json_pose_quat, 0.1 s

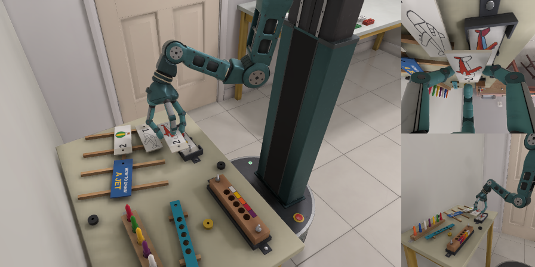R 419 8 71, 4 61 -79, -84 45 30, 46, tips 0 -38 152, 34 20 152, -15 9 147. Base. Camera 654 673 678, -34 -67 -66, -89 46 -1
{"arm": {"position": [0.419, 0.008, 0.071], "rotation": [0.171, -0.447, 0.835, 0.271], "gripper": 0.046, "thumb": [0.000, -0.038, 0.152], "index": [0.034, 0.020, 0.152], "middle": [-0.015, 0.009, 0.147]}, "base": [0.000, 0.000, 0.000]}

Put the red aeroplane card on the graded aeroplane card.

{"arm": {"position": [0.403, -0.005, 0.068], "rotation": [0.159, -0.484, 0.814, 0.279], "gripper": 0.031, "thumb": [0.000, -0.022, 0.148], "index": [0.013, 0.008, 0.146]}}
